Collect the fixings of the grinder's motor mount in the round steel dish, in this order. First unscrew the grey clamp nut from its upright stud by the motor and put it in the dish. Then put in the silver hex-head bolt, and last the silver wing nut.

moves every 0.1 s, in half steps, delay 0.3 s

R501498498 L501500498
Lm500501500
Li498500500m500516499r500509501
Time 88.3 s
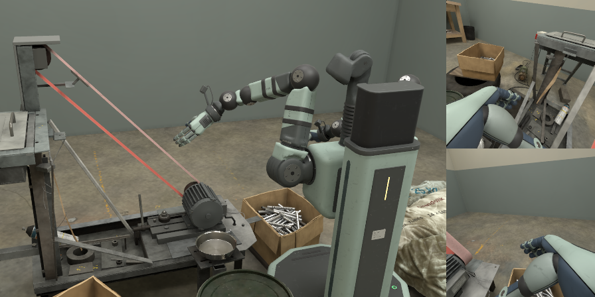C524 R576702704426565483478501598080t513490603i518589604m503590605r489590602e673629683 L465667646430559540533476591081t513510603i518411604m503411605r489410602e564607620

Li496500500m500537488r500536496
Li496500500m501548468r502554473
Li497500500m502537463r502546457
Lm502518471r502523461
Lm501505487
Lm500502494r500501493
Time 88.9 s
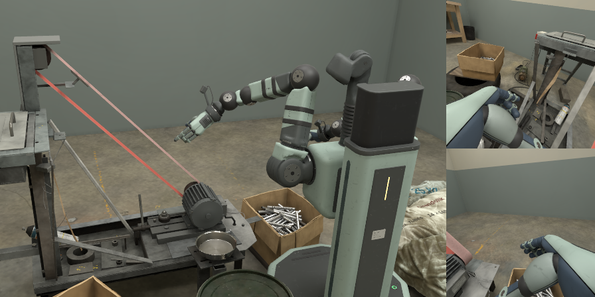C524 R576702704426565483478501598080t513490603i518589604m503590605r489590602e673629682 L465667646430559540533476592063t513510603i514411604m504459579r491462580e564607620

Lm500500496r500500495
L497512503497510503500t500497501i500503501
L492530507488528508500t500493501i499507501
L488548512480542511500t500490501i500510501
L484556515479548512500t500489500i500511500
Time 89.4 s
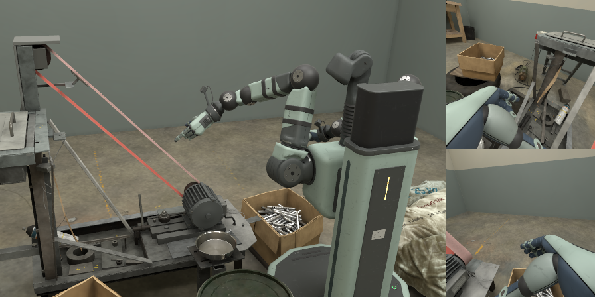C524 R576702704426565483478501598080t513490603i518589604m503590605r489590602e673629682 L464667646430559541533477591061t513511603i513411604m505464564r491467557e564607620

L484560517478548514500t500489500i500510500
L484562517476550513500t500489500i500510500
L483564519476550513500t500489500i500511500
L483568519476550513500t500493500i500504500
L480574520476550513500t500490499i500510499m500500499r500500499
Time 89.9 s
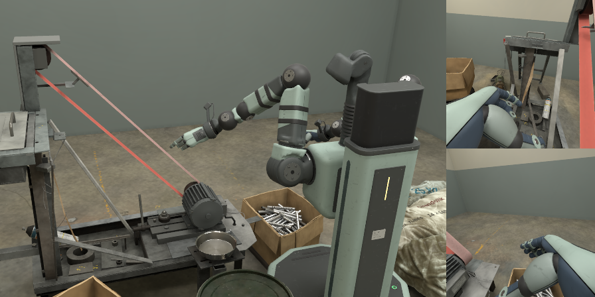C524 R576702704426565483478501598080t513490603i518589604m503590605r489590602e673629682 L461682651445562556571500570037t513495604i513427605m505463563r491467556e555608625

L478580525477550512500t500501500i500501500r501500500
L476586529480546511500t500499500i500504500
L474596532480542511500t500499500
R500500500 L473598532480540511500t501485498i501514498m500500499r500499499
L473598530480540511500t500499500i500501500m500500501r499500500
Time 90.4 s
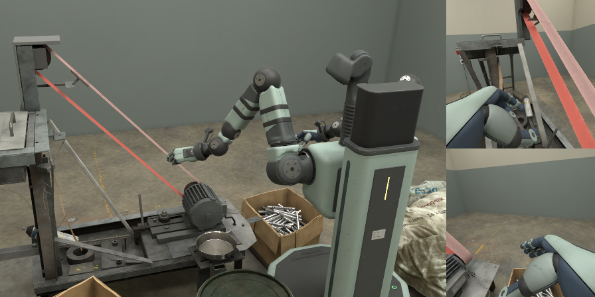C524 R576702704426565483478501598080t513490603i518589604m503590605r489590602e673629682 L457701656463568563592518535024t513486604i513436605m505463562r492467555e535612629

L477586527478542510500t500497500i500503500m500500501e421578519
L480572526477548512500t499505501i499494501e442580531
L484558526476552513500
L487550523476552513500
L490546522476552513500
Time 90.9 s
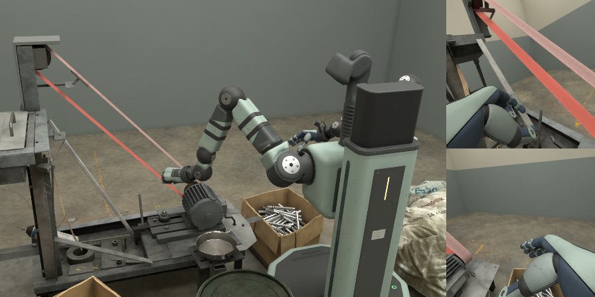C524 R576702704426565483478501598080t513490603i518589604m503590605r489590602e673629683 L450726664479577560595529495017t513482604i513441605m505463562r491467555e507629633

L492542523477552512500i500499500
L493540521477552512500
L494536519477550512500
L492534518476550513500
L494532519476550513500
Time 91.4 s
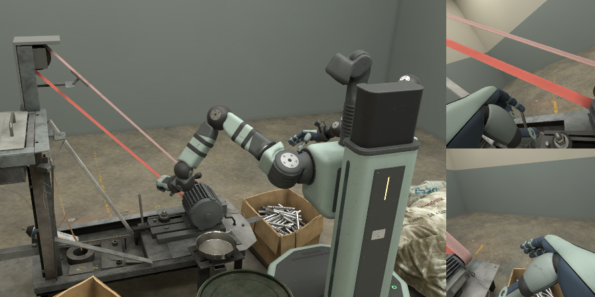C524 R576702704426565483478501598080t513490603i518589604m503590605r489590602e673629683 L447739670495587548578534447020t513484605i513438605m505463563r491467555e497649639

L494532517477550512500
L494532517477550512500
L494530517477548512500
L494530517476548513500
L495530520476550513500
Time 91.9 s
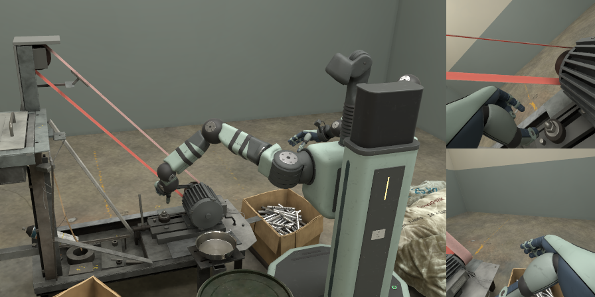C524 R576702704426565483478501598080t513490603i518589604m503590605r489590602e673629683 L446749674503596529540525412021t512484605i513438605m505463563r491467555e493662640

L495530520477550512500
L496526518482544511500
L498522514484538510500
L500512511490526507500
hold
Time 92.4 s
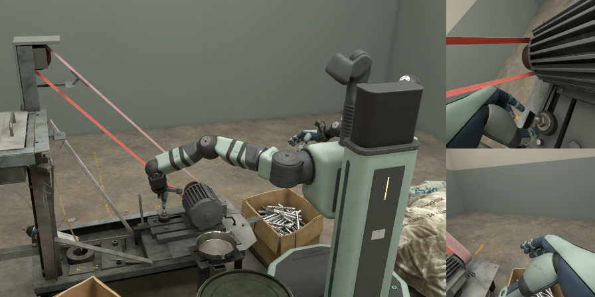C524 R576702704426565483478501598080t513490603i518589604m503590605r489590602e673629683 L444759678499600505491505401021t512484605i513438605m505463563r491467555e489679636

L502498501499502502500
hold
hold
L500506504
L504524515501500498500
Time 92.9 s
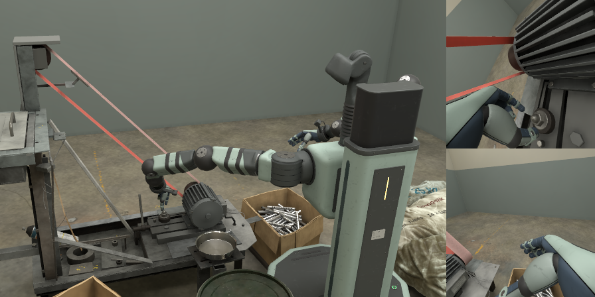C524 R576702704426565483478501598080t513490603i518589604m503590605r489590602e673629683 L444761679496600501479500402021t512484605i513438605m505463563r491467555e487684632

L499532517500498500500
L495532511
Re500502500 L498530505e502536481
L502528501
L504522500
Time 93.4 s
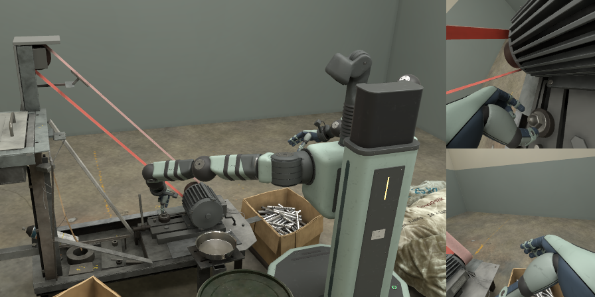C524 R576702704426565483478501598080t513490603i518589604m503590605r489590602e673629683 L443767682496600500480500402021t512484605i513438605m505463563r491467555e485692626

hold
hold
hold
hold
hold
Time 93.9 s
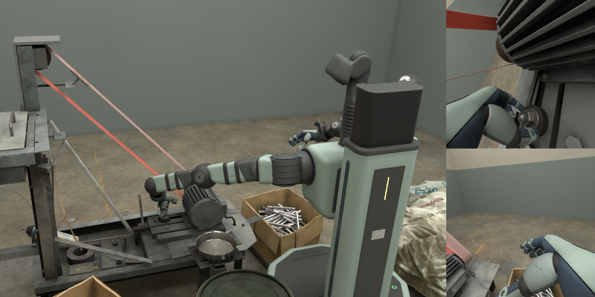C524 R576702704426565483478501598080t513490603i518589604m503590605r489590602e673629682 L443773682496600500480500402021t512484605i513438605m505463563r491467555e486698624

Lt500499500
L502496501501500498500t500495500i500504500
L500496500501498498500t500494500i500505500
Li500505500
Lt500495500i500505500
L503496499500498500500t500496500i500505500
Lt500496500i500505500
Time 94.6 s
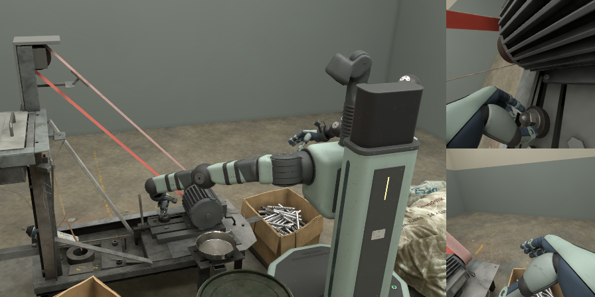C524 R576702704426565483478501598080t513490603i518589604m503590605r489590602e673629682 L443772683497600501480501402016t513480605i513440605m505463563r491467555e486698624

Lt501494498i501507498
L503498499t502479492i503521492m500500498r500499498
L503498499498498499500t504467484i506532483m500500497r500500497
L503496499499492497500t505464481i507534481
L500496500501484494500i507535480m500500497r500500498
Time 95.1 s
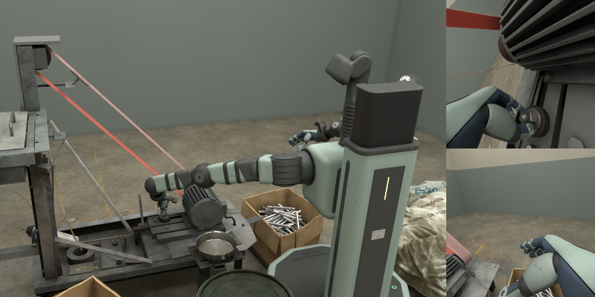C524 R576702704426565483478501598080t513490603i518589604m503590605r489590602e673629682 L443772683497600501482500402010t513477605i513444606m505463563r491467555e486698624

L500496500499474488500m500500497r500500498
L498496499498466484500r500500498
L498496499500462480500m500500497r500500498
L496496498503462479500
L497498497505460480500t510465481m500500498r500499498
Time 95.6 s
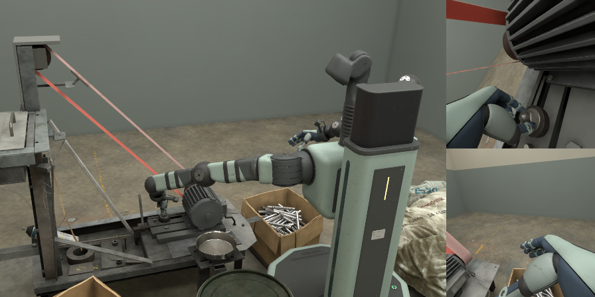C524 R576702704426565483478501598080t513490603i518589604m503590605r489590602e673629682 L443772683502600500493500400008t511475604i514446605m505463559r491466552e486696625

L495498496506456481500m500500498r500499498
L496498494506456481500
L496498494507456484500t515465482m500500498r500499498
L494498493506460487500
L496498494504464491500t519467482m500499498
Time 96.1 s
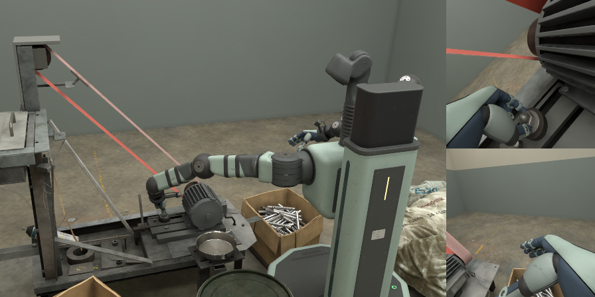C524 R576702704426565483478501598080t513490603i518589604m503590605r489590602e673629682 L443772683522597508531500405006t504473603i515446605m505463555r491465549e485688628

L496498494504478495500
Lt522467482i505534480r500499499
hold
L496498494499498502500
Lt523467481
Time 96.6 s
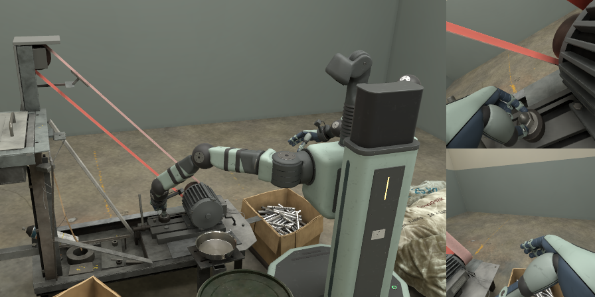C524 R576702704426565483478501598080t513490603i518589604m503590605r489590602e673629682 L443772683528594518555500417005t502471602i516446605m505462552r491465547e485682629

hold
L501498498500496500500t513467483i507532484
L504498500502484496500t503472487i506527487
R503498499 L507496499505466494500t497476490i504523490
L507496499504444495500t496478492i504521492
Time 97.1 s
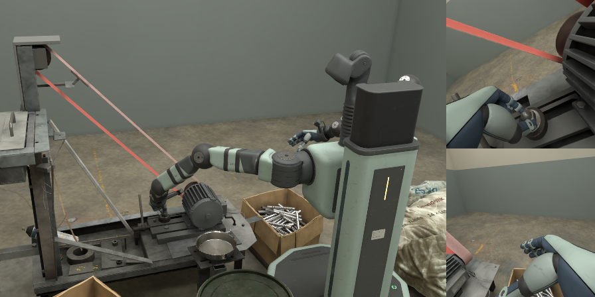C524 R575702704426565483478501598080t513490603i518589604m503590605r489590602e673629682 L442772682527594519557500418007t523474604i513446605m505462552r491464546e485681629

L510496498501426498500t496479492i504519492
L511494500497420501500t496480492i501520492
L511494500494418504500t499480493i500520492
L508494501497416503500t500481493i500520492
R503500499 L507494499504418502500t500481494i503518494
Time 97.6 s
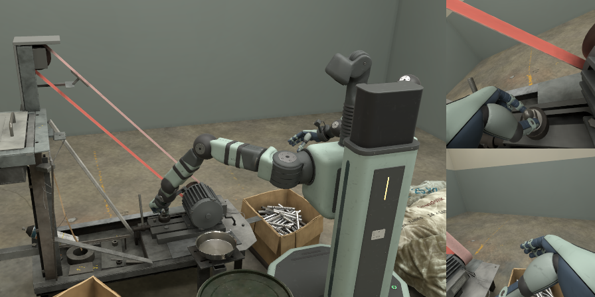C524 R576702704426565483478501598080t513490603i518589604m503590605r489590602e673629682 L442772682520593530584500445009t520475604i516446605m505462552r491464546e487672633

L507496499516430503500i503517494
L505496498523446504500
L503496497516470503500t499482494
hold
L501496498502498501500
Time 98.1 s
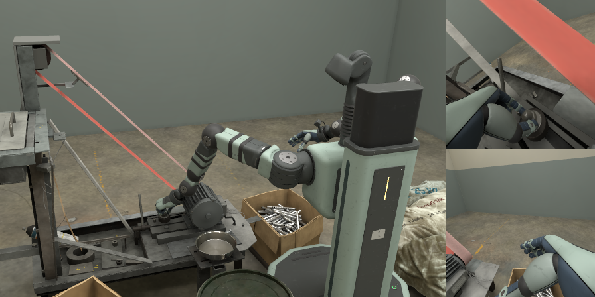C524 R576702704426565483478501598080t513490603i518589604m503590605r489590602e673629682 L443772682495593537599500513009t518476605i513446605m505462552r491464546e493668641

Lt499482494
hold
Lt499486496i502513496
L500496500t500495499i501505499
L500496500498502499500t500501500i500499500
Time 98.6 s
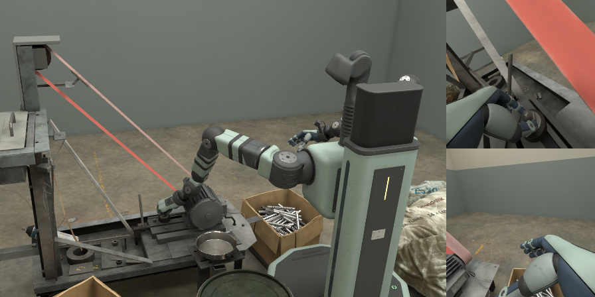C524 R576702704426565483478501598080t513490603i518589604m503590605r489590602e673629682 L443772682488590543596500526009t517476605i513446605m505462552r491464546e493669642

hold
L500496500498504499500i500499500
L500496500490518498500t500500499i500499500
R501498498 L499496502481536498500t500502500i500497500
L497498503483562499500t499506500i500494500m500501503r500501503
L495500502489580500500t497506500i500495500m500502506r500502505
L495500498499590497500t496503500i500497500m500502506r500502506
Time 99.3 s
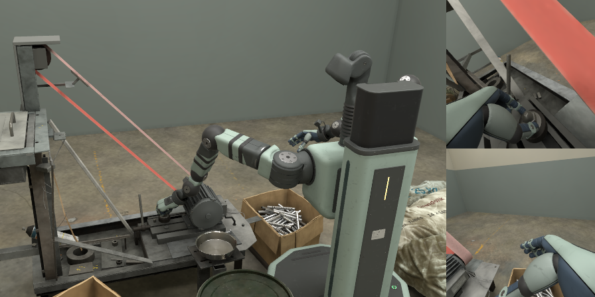C524 R576702704426565483478501598080t513490603i518589604m503590605r489590602e673629682 L443772682493592539599500517013t517478605i512444605m505462552r491464546e493668641

L496498500504592495500m500501506r500502505
L497498503503592497500m500499505r500501504
L498498504499594502500
L500496504492594512500m500499502r500500502
L505496504486592522500
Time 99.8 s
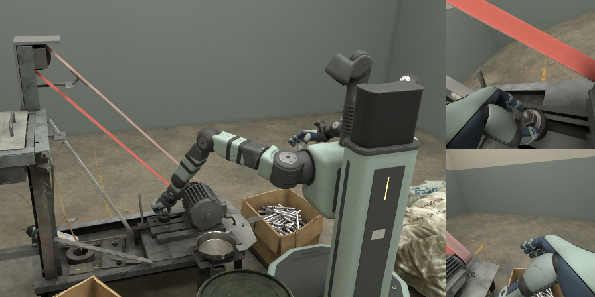C524 R576702704426565483478501598080t513490603i518589604m503590605r489590602e673629682 L442772682517594531589499454019t514483605i512438605m505464558r491466552e488669634

L508494506487592534500
L509496504490588542500
L508496501496576538500e505550480
L508496501500560529500e503542479
L501494498503532517500e502526486
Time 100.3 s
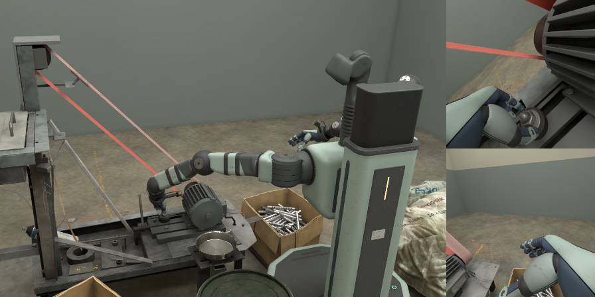C524 R576702704426565483478501598080t513490603i518589604m503590605r489590602e673629682 L443772683518598505523500403020t513483605i513438605m505463562r491466555e485689627

L503496499
hold
L502496501500500500500
L502496501
hold
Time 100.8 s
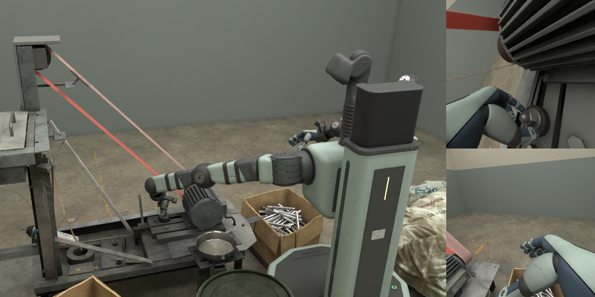C524 R576702704426565483478501598080t513490603i518589604m503590605r489590602e673629683 L443772683496600501480500402020t513483605i513438605m505463562r491466555e486698624

hold
hold
Lt499495500i500503500
L503498499500498500500t499494500i500505500
hold
Lt500494500i500505500
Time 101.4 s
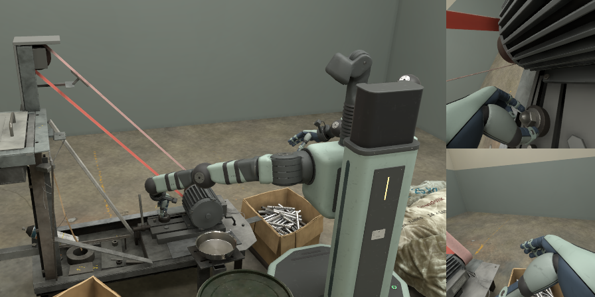C524 R576702704426565483478501598080t513490603i518589604m503590605r489590602e673629683 L443772683496600501480500402019t513482605i513439605m505463562r491466555e486698624

Lt500495500i500505500
L503496499501498498500t500500499i500505500
Lt501493498i501506498
L500498500499496497500t501486495i502512496m500500498r500500498
L500498500498486495500t502479493i503517493m500500497
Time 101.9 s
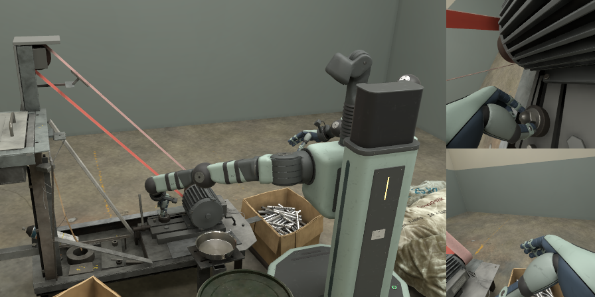C524 R576702704426565483478501598080t513490603i518589604m503590605r489590602e673629683 L443772683497600501481500402011t512477605i512444606m505463562r491466555e486698624

L501496498499470488500i503517494r500500497
L499496497503450475500t502481494m500500497
L495496496505432465500m500500497r500500498
L495498496508422462500t504482494r500500498
L496498494510420467500
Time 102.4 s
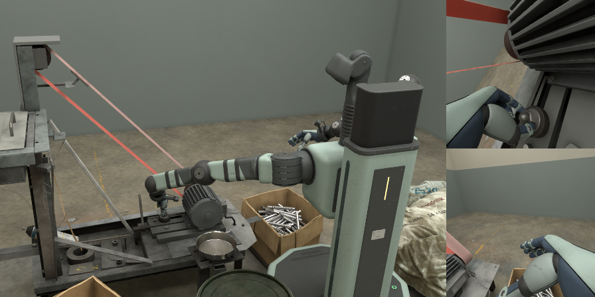C524 R576702704426565483478501598080t513490603i518589604m503590605r489590602e673629683 L443772683508600501502501400009t511475604i514445605m506463559r491466552e486694626

L499498493513422477500m500500498r500500498
L501498492511424485500
L503498493507424494500t504482494m500500498r500499498
L505496494500422500500m500500498
L507496494494422504500
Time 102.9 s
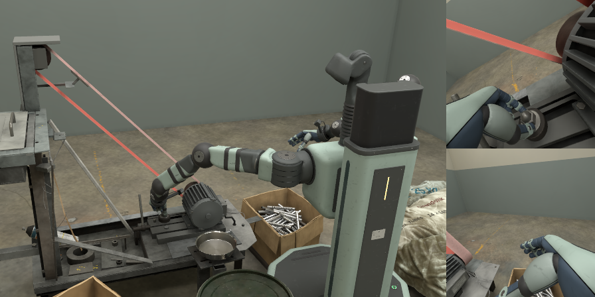C524 R576702704426565483478501598080t513490603i518589604m503590605r489590602e673629683 L442772683526594521562500422009t512475604i514445605m506463556r491466550e485681630

L506496496494422504500m500499498r500499498
L506494496499422502500
L506494496505422502500
L504496495514432502500
L504496495520448505500
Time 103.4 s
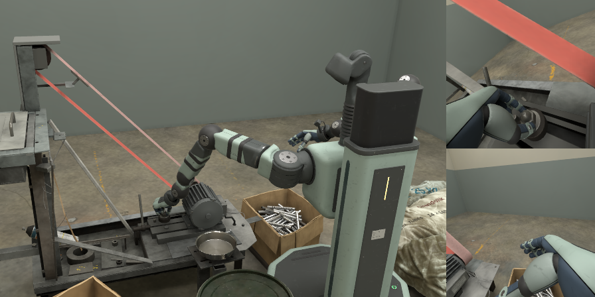C524 R576702704426565483478501598080t513490603i518589604m503590605r489590602e673629683 L443772682507594533598500481009t513475604i514445605m506463553r491465548e490667637

L502496495516470503500
hold
hold
Lt503487496i501513496r500499500
L501494498t501495499i500505499
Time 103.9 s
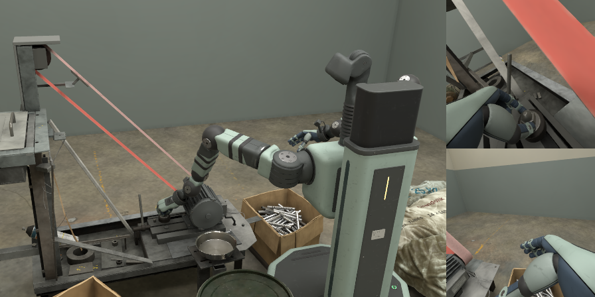C524 R576702704426565483478501598080t513490603i518589604m503590605r489590602e673629682 L443772682489590543596499526009t513475604i514445605m506462553r491465547e493669642

L501494498497502501500t500501500i500499500r500501500
L500496500496506500500r500501500
L498496499490518498500t500501500i501499500
L497496501482536496500
L496498500481562498500t500502500i500497500
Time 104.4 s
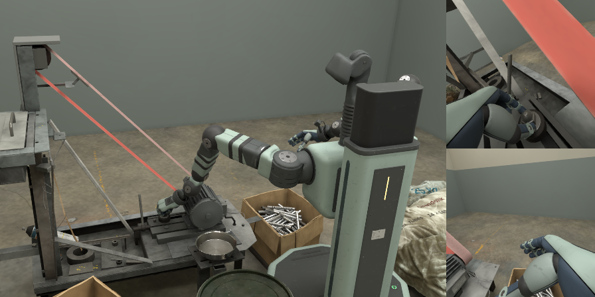C524 R576702704426565483478501598080t513490603i518589604m503590605r489590602e673629683 L443772682489590542597500525011t513477605i513443605m506462553r491465547e494669642

L495500502489582500500t500504500i500496500
L496500500499588497500t500504500
L496500500506592496500t500504499i500499500
L497498503503592497500t500502500m500501502r500500502
L497498503499594502500i499500500m500500505r500501504
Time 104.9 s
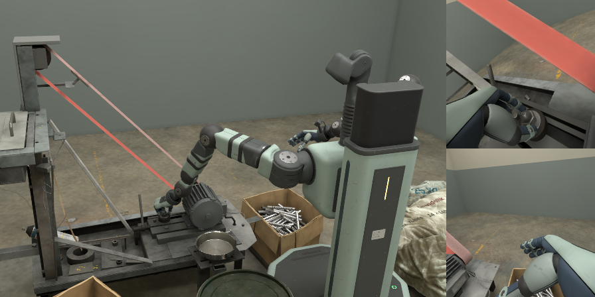C524 R576702704426565483478501598080t513490603i518589604m503590605r489590602e673629683 L443772683511594532595499469017t513481605i514439605m506462553r491465547e490667636

L500496504492594512500m500500506r500501505
L505496502486592522500m500500505r500501505
L509494504487592534500m500500504r500500505
L509496504490588542500m500501504e506564483
L508496501496576538500e503552479
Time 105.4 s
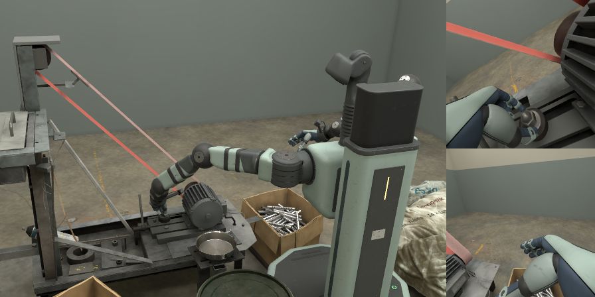C524 R576702704426565483478501598080t513490603i518589604m503590605r489590602e673629683 L442772683525596514547501412019t513483605i513439605m506462558r491466551e485681629

L506494501500558529500e503544479
L502496496502532516500
hold
hold
L502496501502500501500
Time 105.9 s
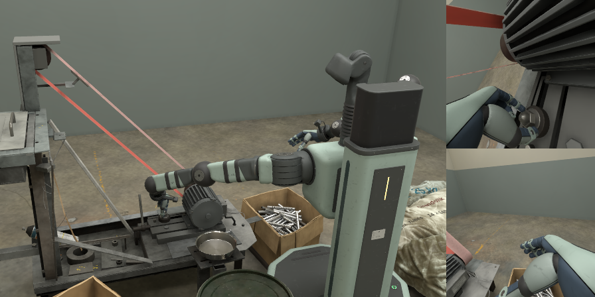C524 R576702704426565483478501598080t513490603i518589604m503590605r489590602e673629682 L443772682497600500482499402019t513483605i513439605m506464562r491466555e486697624

hold
hold
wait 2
L503498499500498500500t500496500i500504500
Lt500495500i500505500
Lt500495500i500505500
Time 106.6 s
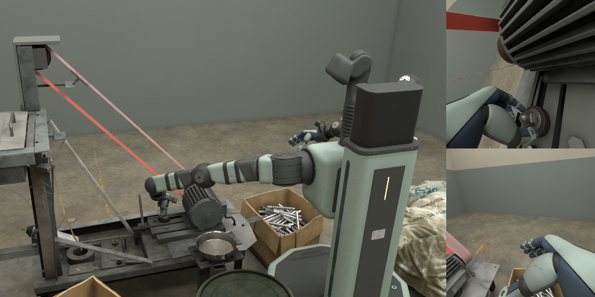C524 R576702704426565483478501598080t513490603i518589604m503590605r489590602e673629682 L443772683496600501479500402019t513483605i513439605m506464562r491466555e486698624

Lt500495500i500505500
L500496500500498500500t500495500i500506500
Lt500499499i500502499
Lt500493498i501508498m500500499r500500499
L501498498499496497500t501485495i502514495m500500497r500500497
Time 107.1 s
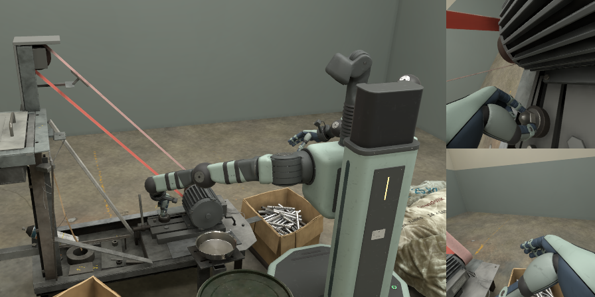C524 R576702704426565483478501598080t513490603i518589604m503590605r489590602e673629682 L443772683497600501480500402011t513478605i513444606m506464562r491466555e486698624

L501498498499484493500t501481494i502518494
L501496498499470487500m500500497
L499496497501450474500i503518493m500500497r500500498
L495496496505432465500r500500498
L496498494508422462500m500500497r500500498
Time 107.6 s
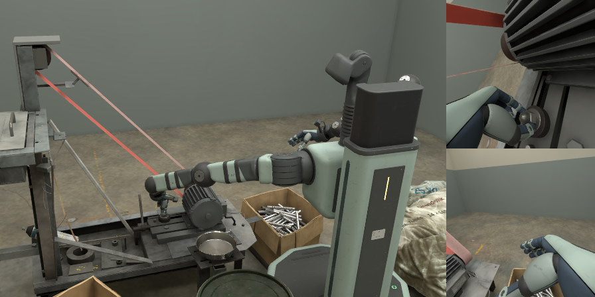C524 R576702704426565483478501598080t513490603i518589604m503590605r489590602e673629682 L443772683501600500489500401009t513476604i513445605m506463560r491466553e486697624

L497498492510422467500r500500498
L499498493513422477500
L501498492511422485500t504483495m500500498r500499498
L503498493505422494500
L505498494500422500500
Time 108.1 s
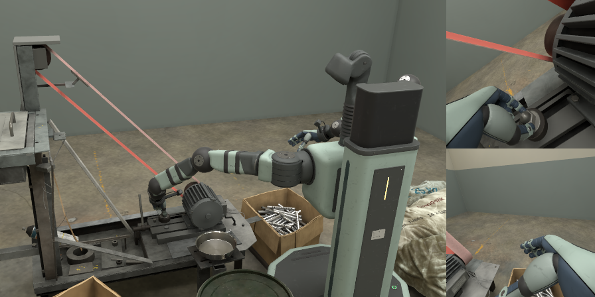C524 R576702704426565483478501598080t513490603i518589604m503590605r489590602e673629682 L442772683527595516550500413009t512476604i514445605m506463556r491466550e485685629

L509496495496422505500t502482494i502518494m500499498r500499498
L509494495494422504500
L508494497497422501500
L506496496504424502500
L507496494514434502500
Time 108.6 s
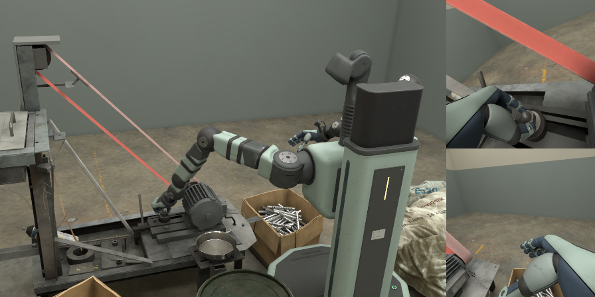C524 R576702704426565483478501598080t513490603i518589604m503590605r489590602e673629682 L443772683511594533595500468009t513475604i514445605m506463553r491464548e489668636

L505496494523448504500
L502496495516470503500
L502496496
hold
hold
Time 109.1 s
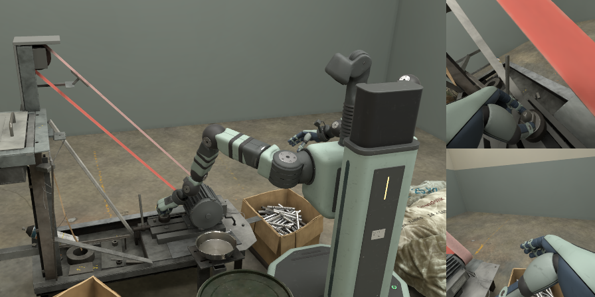C524 R576702704426565483478501598080t513490603i518589604m503590605r489590602e673629682 L443772682490590542597500524009t513475604i513444606m506462553r491464547e494668642

Lt501492498i501510497
L501496498t500501500i500501500
L501496498498502499500i500499500
L500498500496506500500
L499498502488518497500t500501500i500499500
L497498501482536496500
L496498500483562499500t500505500i500495500
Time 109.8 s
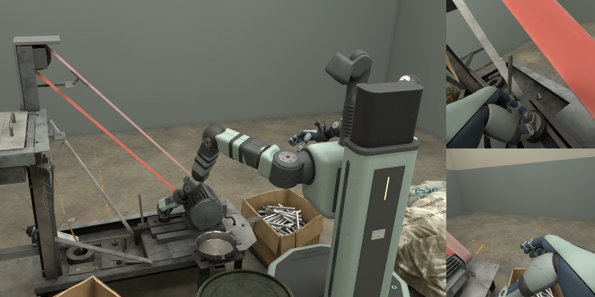C524 R576702704426565483478501598080t513490603i518589604m503590605r489590602e673629682 L443772682489590542597500526012t513477604i513443606m506462553r491464547e494669642

L496500500489580500500t500505500m500501504r500501504
L496500500499588497500i500497499m500502506
L496500500504592495500m500501507r500501504
L496500500503592497500m500500505r500501505
L497498503499592502500m499499504
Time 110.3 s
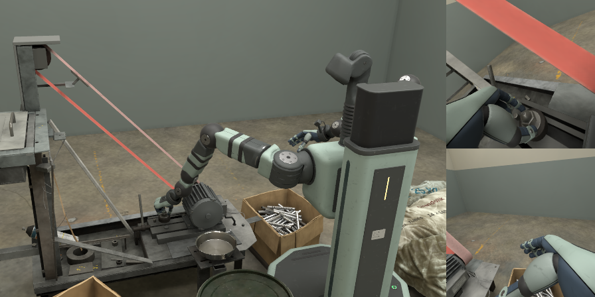C524 R576702704426565483478501598080t513490603i518589604m503590605r489590602e673629682 L443772683508594532597500477018t512481604i513438606m506463554r491465548e492666639

L500496504492592512500r500501504
L503496503486590520500
L506494505485590533500i499500500m500500501
L509496504490588542500
L509496504496576538500
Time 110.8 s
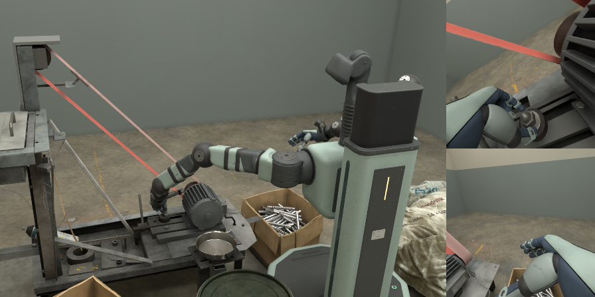C524 R576702704426565483478501598080t513490603i518589604m503590605r489590602e673629682 L442772683525596514548501412019t512482604i513438605m505463561r491466555e485680630

L506496501500560529500
L502494496503536517500
hold
L502496501
hold
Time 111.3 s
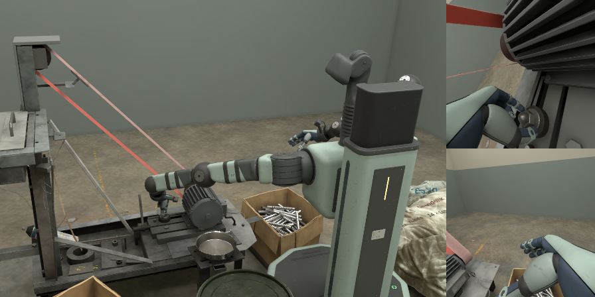C524 R576702704426565483478501598080t513490603i518589604m503590605r489590602e673629682 L443772683498600500482500402019t512482604i512438605m505463562r491467555e486697624

hold
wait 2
L503496499
L505494498
hold
hold
